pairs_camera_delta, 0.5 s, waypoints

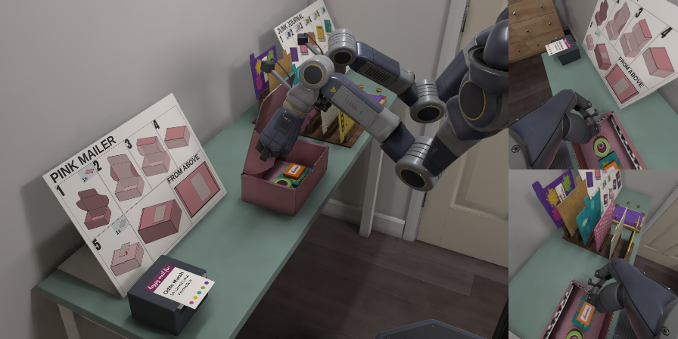R 128 -154 1383, -52 78 34, 36 -16 92, 0, tips 15 38 124, 23 51 124, 7 53 125, -10 43 56, -22 42 51. L 29 -50 1229, -16 40 90, 52 -74 42, 0, tips 15 -39 124, 23 -52 124, 5 -54 124, -10 -43 56, -22 -42 51. Base. Camera 815, -1 -83 -56

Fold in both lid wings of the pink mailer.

R: position x=+19 y=+26 z=+5 rotation rx=+8.9 ry=-10.9 rz=+8.4 thumb thumb_x=+3 thumb_y=+36 thumb_z=-19 index index_x=-3 index_y=-10 index_z=-5 middle middle_x=-3 middle_y=-20 middle_z=-10 ring ring_x=+0 ring_y=+0 ring_z=+0 little little_x=+0 little_y=+0 little_z=+0 | L: position x=+20 y=+27 z=+4 rotation rx=+5.9 ry=-4.1 rz=+14.5 thumb thumb_x=+6 thumb_y=-35 thumb_z=-19 index index_x=-2 index_y=+11 index_z=-5 middle middle_x=+0 middle_y=+17 middle_z=-10 ring ring_x=-1 ring_y=+0 ring_z=-1 little little_x=+1 little_y=+1 little_z=+0
